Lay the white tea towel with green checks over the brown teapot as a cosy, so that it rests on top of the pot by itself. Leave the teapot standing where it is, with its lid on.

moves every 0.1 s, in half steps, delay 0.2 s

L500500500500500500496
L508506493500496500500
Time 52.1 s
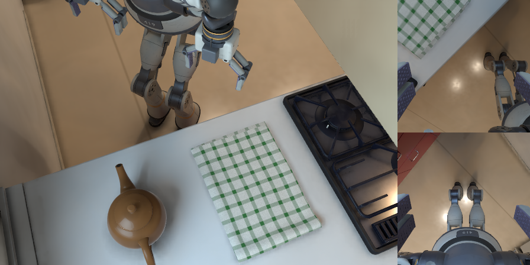C563 R434687427500600500409500541120e395659474 L507687385500600500409500541120e478660437

L522516484500490500488
L540530471501482502500
L553540459501476502478
L566550448499470503500
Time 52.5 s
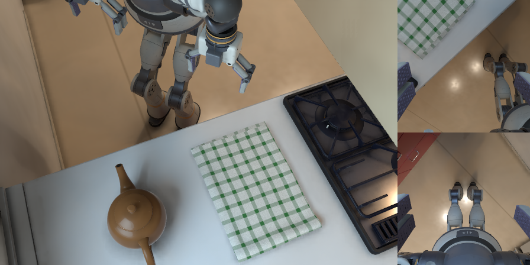C563 R434687427500600500409500541120e395659474 L511690382500600500406500535112e480661434

L576558441499466503491e549526442
L581562437499462503500e560532436
L585564435499460503490e569536439
L584564433498460501500e579540442
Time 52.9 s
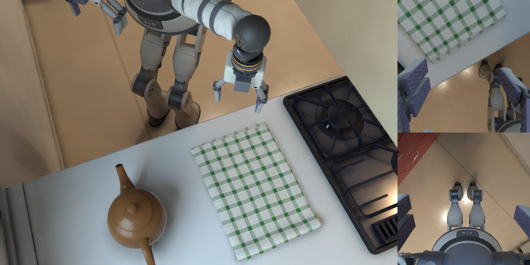C563 R434687427500600499409500541120e395659474 L526701371498600501401498513088e491665423

L587564435498462501491e587546447
L583568436496462501500e592552450
L580572439497462503500
L566574448497468503500
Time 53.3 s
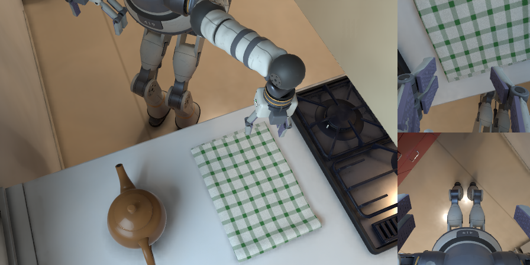C563 R434687427500600499409500541120e395659474 L543714358496600500401496486069e509675412

L551574458496478501500
L534564471497486499500
L524550479498490501500
L514530486498494501500
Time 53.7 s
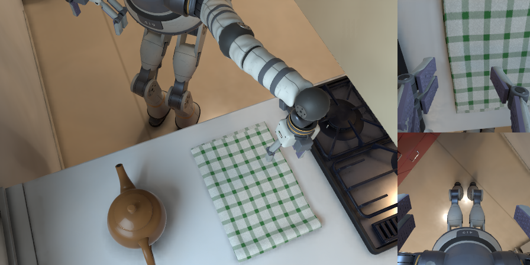C563 R434687427500600500409500541120e395659474 L554728350495600499405495469069e523686407

L506514494
hold
hold
hold
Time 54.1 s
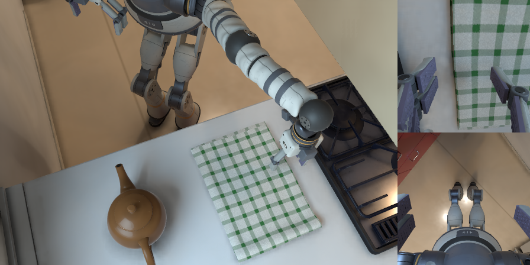C563 R434687427500600500409500541120e396659474 L556732348495600499406495466069e525689406

L499500498497498499500
L495508491494498496500
L492516484489498493500
L490522478487498492500
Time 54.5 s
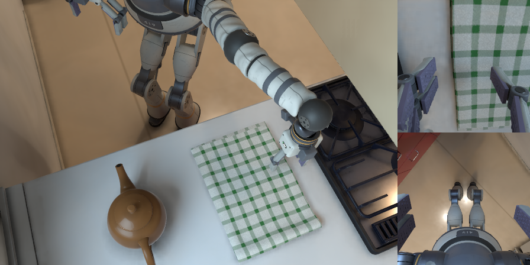C563 R434687427500600500409500541120e396659474 L555733347496600497406495466069e523688406

L491520480487498494500
L493518488
L496514495497500497500
L500510500
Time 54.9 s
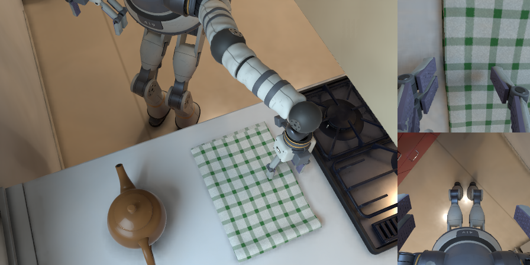C563 R434687427500600500409500541120e396659474 L554737344500599489406496465069e515687405

L500504500
L500504500
L500506500
L500508500
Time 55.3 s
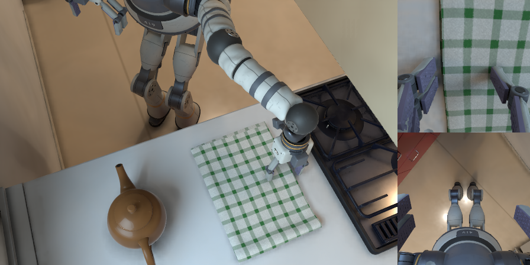C563 R434687427500600500409500541120e396659474 L554739344501599488406497465069e514687405

L500506500
hold
hold
L499506498501500502480
L497506499
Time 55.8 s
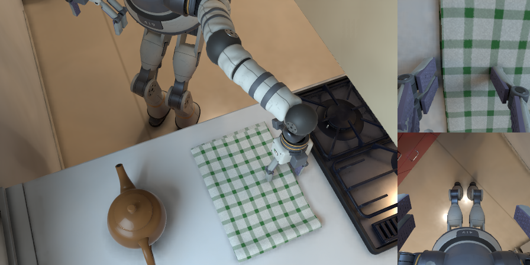C563 R434687427500600500409500541120e396659474 L554739344501599489406497465070e514687405

L495506498499500503461
L493506498499500503500
L492508495499500503460
L494508496499500503490
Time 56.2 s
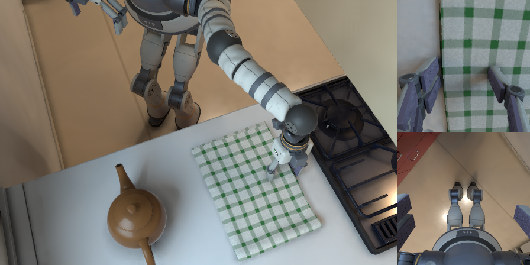C563 R434687427500600500409500541120e396659474 L554739344502599489406498465042e514687405

L497508497501498502491
L495506498500500500492
L495506498500500500492
L497506497500500500492
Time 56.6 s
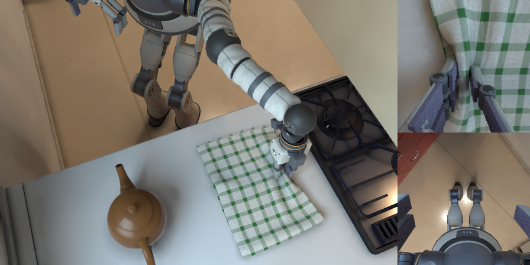C563 R434687427500600500409500541120e396659474 L552739343501599489406496465015e513687405

L499506498501500502490
L502506499500500500495
L500506500500500500495
L500506500502500499495
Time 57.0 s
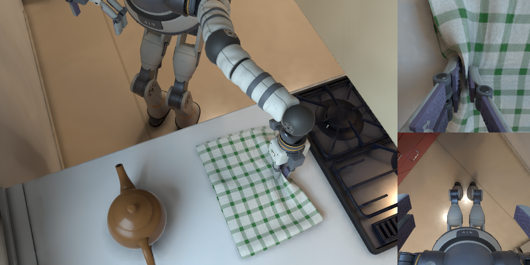C563 R434687427500600500409500541120e396659474 L552739343500599488406496465009e513687405

L500506500502500499494
L500506500500500500494
L502506499500500500495
hold
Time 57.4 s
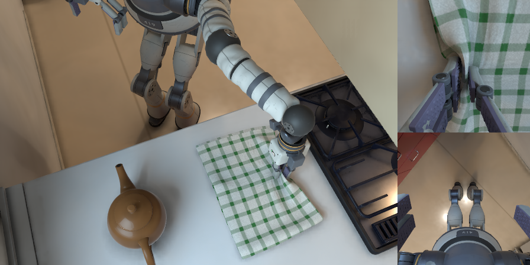C563 R434687427500600500409500541120e396659474 L552739343501599488406497465008e513687405

hold
hold
hold
hold
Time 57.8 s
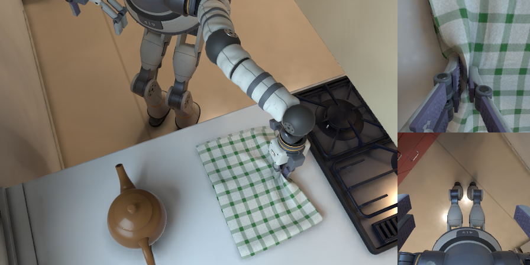C563 R434687427500600500409500541120e396659474 L552739343500599488406496465008e513687405

L500480500498498505500
L497456499492494513500
L495428498486492520500
L490412495484492525500
L483406493480490528500
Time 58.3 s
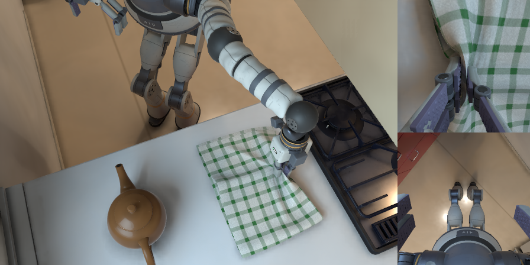C563 R434687427500600500409500541120e396659474 L551733343495599485408490463006e516683407

L478414491477490532500
L474418488476488534500
L473420489478488533500
L472420487477488532500e511472524
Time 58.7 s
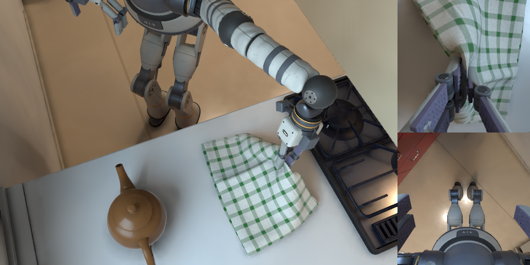C563 R434687427500600500409500541120e396659474 L548715341477593470414466461006e523675413

L472420487475490532500e504472522
L469422486475490532500e499474522
L466424482476488534500e492478518
L460428478476488534500e483484511
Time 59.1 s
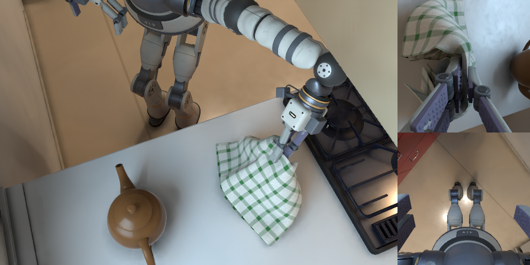C563 R434687427500600500409500541120e396659474 L542699338461579453428442462006e524669418

L456426473476488534500e474488505
L453430470475490532500e467492501
L450434467475490532500e461496497
L447434464475488532500e456498497
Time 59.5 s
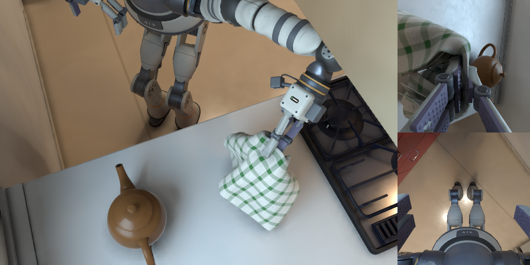C563 R434687427500600500409500541120e396659474 L534684334450561438446422467005e520667419

L445436465475488532500e451502494
L445438465475488532500e449506493
L450442467477490532500e452508492
L458450473480492526500e463506496
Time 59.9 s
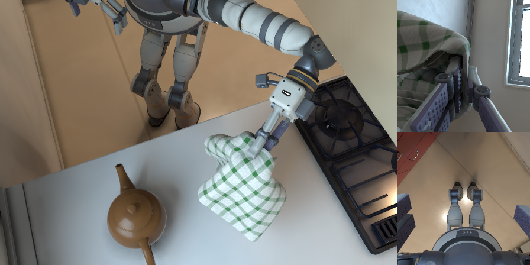C563 R434687427500600500409500541120e396659474 L523671327444538426467408478005e510667418

L468460477484494521500e471502502
L481478488491496512500
L492492496496498506500
hold
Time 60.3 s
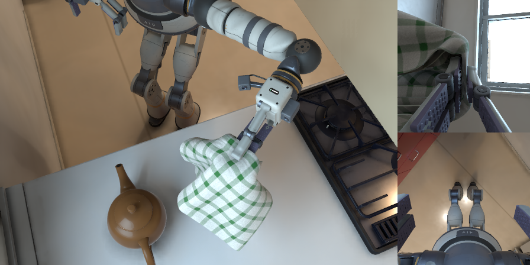C563 R434687427500600500409500541120e396659474 L515662322444519420484402488005e505668417

L502500499
hold
hold
hold
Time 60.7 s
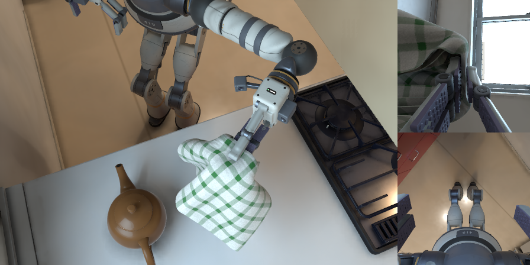C563 R434687427500600500409500541120e395659474 L515662321444518419485402489005e504668417

hold
hold
hold
hold
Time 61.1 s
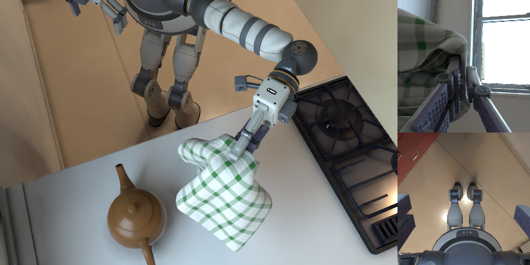C563 R434687427500600500409500541120e395659474 L515661321444518419485402489005e504668417

hold
hold
hold
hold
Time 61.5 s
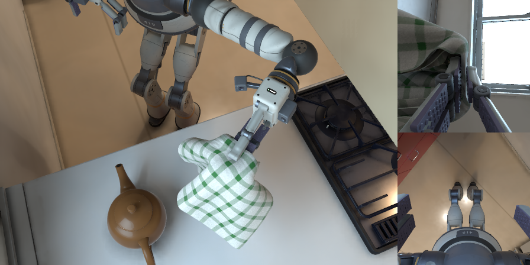C563 R434687427500600500409500541120e395659474 L515661321444518419485402489005e504668417

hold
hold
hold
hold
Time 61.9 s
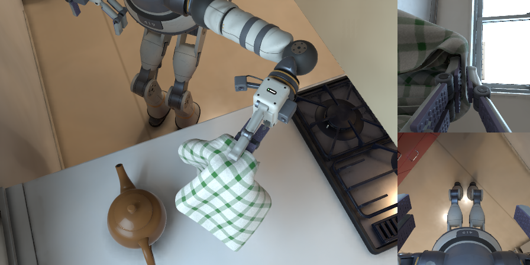C563 R434687427500600500409500541120e395659474 L515662321444518419485402489005e504668417

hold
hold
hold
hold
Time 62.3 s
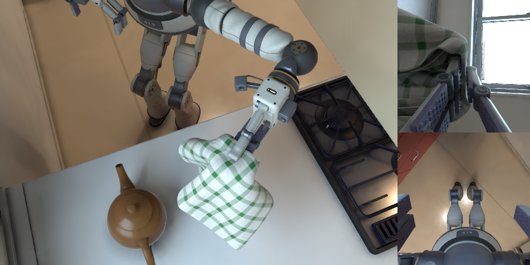C563 R434687427500600500409500541120e395659474 L515662321444518419485402489005e504668417

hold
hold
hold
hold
